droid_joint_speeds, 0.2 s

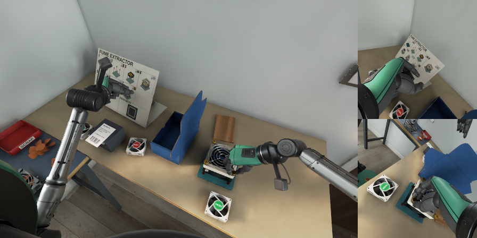R joints 35 44 -62 92 83 -52 -57, 394 -98 121, 2 1 -100, 8 100 1, 7, tips 11 33 125, 24 57 126, 6 54 123, -10 40 66, -21 39 59. L joints -2 16 11 117 9 -58 73, 519 335 307, 65 -41 -64, -54 -84 0, 8, tips 15 -31 124, 15 -63 125, 7 -44 75, -10 -40 66, -21 -39 60. Torso joints 455. Base. Head 15 48. Camera 72 22 713, 65 17 -74, 26 -97 0

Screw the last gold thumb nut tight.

[-0.26, 0.21, 0.03, 0.47, -0.96, 0.56, 1.65, 0.96, 0.014, 0.014, -0.005, 0.000, 0.000, 0.000, 0.000, 0.005, 0.003, 0.000, 0.000, 0.000, 0.000, 0.000, 0.000, 0.00, 0.00, 0.00, 0.00, 0.00, 0.00, 0.00, 0.92, 0.000, 0.000, 0.000, 0.000, 0.000, 0.000, 0.000, 0.000, 0.000, 0.000, 0.000, 0.000, 0.000, 0.000, 0.000, 0.000, 0.000, 0.000, 0.00, 0.00, 0.00]
